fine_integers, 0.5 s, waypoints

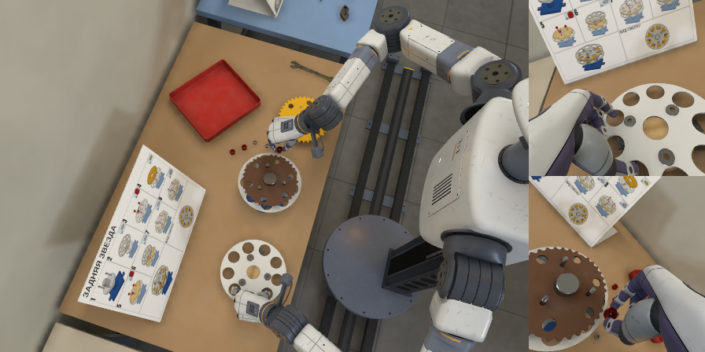R 515 -86 155, 0 0 -100, 96 28 0, 5, tips 15 31 125, 16 58 126, 6 44 67, -10 41 60, -21 40 54. L 472 326 55, 5 -33 -94, -99 -16 0, 48, tips 15 -3 125, 15 -90 126, 6 -43 74, -10 -40 66, -22 -39 60. Base. Camera 446 436 1321, 7 -34 -94, -95 -30 4
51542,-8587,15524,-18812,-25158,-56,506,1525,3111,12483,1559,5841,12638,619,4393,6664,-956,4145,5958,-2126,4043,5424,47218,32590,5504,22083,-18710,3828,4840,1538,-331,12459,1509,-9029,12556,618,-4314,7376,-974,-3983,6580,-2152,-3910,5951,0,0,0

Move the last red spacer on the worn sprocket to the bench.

47997,-15278,9686,-18694,-25238,67,0,1586,3913,12297,1714,4998,12384,612,4381,6635,-969,4118,6007,-2093,3989,5482,47198,32541,5519,22088,-18715,3815,4842,1538,-342,12461,1505,-9009,12557,619,-4328,7329,-976,-3986,6595,-2115,-3911,5926,2,-14,-2
